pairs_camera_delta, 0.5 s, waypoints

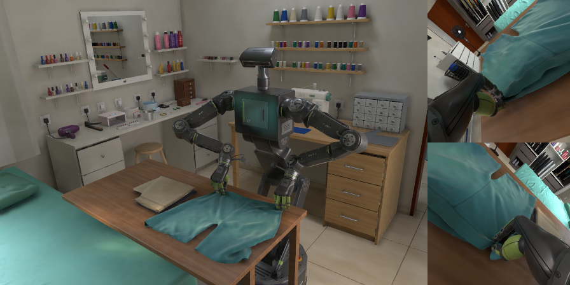R 47 257 1757, 9 92 38, -57 37 -74, 1, tips 16 36 124, 23 51 126, 4 54 124, -12 44 120, -27 49 110. L 310 303 1582, -1 97 25, 61 -19 77, 0, tips 16 -37 125, 22 -50 125, 8 -50 127, -13 -47 121, -28 -49 109. Base. Camera 1644, -5 -94 -34

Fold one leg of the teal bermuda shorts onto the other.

R: position x=+0 y=+0 z=+0 grip=+48 thumb thumb_x=-1 thumb_y=-24 thumb_z=+0 index index_x=-1 index_y=+30 index_z=-1 middle middle_x=+0 middle_y=+26 middle_z=+2 ring ring_x=-1 ring_y=+33 ring_z=+2 little little_x=-1 little_y=+29 little_z=+0 | L: position x=+0 y=+0 z=+0 grip=+46 thumb thumb_x=-1 thumb_y=+25 thumb_z=-1 index index_x=-1 index_y=-27 index_z=-1 middle middle_x=-4 middle_y=-24 middle_z=-2 ring ring_x=+1 ring_y=-30 ring_z=+0 little little_x=+0 little_y=-29 little_z=+1
